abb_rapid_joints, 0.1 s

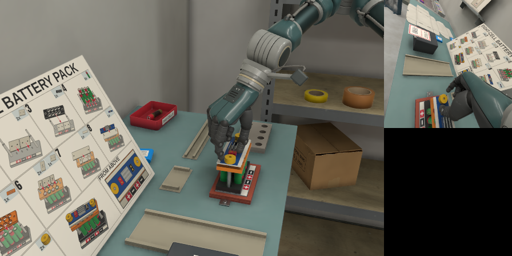R joints 125 48 -125 125 92 -36 20, 450 -41 113, 0 0 -100, 57 82 0, 21, tips 15 22 125, 15 71 126, 6 43 74, -10 40 66, -21 39 59. Torso joints 627. Base. Camera 289 666 517, 30 -85 -44, -94 -33 0
MoveAbsJ [124.7,47.8,-124.6,124.6,92.0,-36.2,20.2], vmax, fine, tool0;
g_MoveTo 20.8;
Set_thumb [15.3,21.6,124.9];
Set_index [14.7,71.5,125.7];
Set_middle [6.5,43.4,74.0];
Set_ring [-9.7,40.2,66.2];
Set_little [-21.0,39.0,59.5];
Set_torso [627.0];
Set_base [0.0,0.0,0.0];

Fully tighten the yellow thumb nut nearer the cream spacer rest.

MoveAbsJ [124.4,47.8,-124.8,124.7,91.3,-35.9,20.7], vmax, fine, tool0;
g_MoveTo 19.3;
Set_thumb [15.3,23.2,124.9];
Set_index [14.7,69.3,125.7];
Set_middle [6.4,43.4,74.1];
Set_ring [-9.8,40.4,65.5];
Set_little [-21.6,39.2,59.0];
Set_base [-0.1,0.0,0.0];
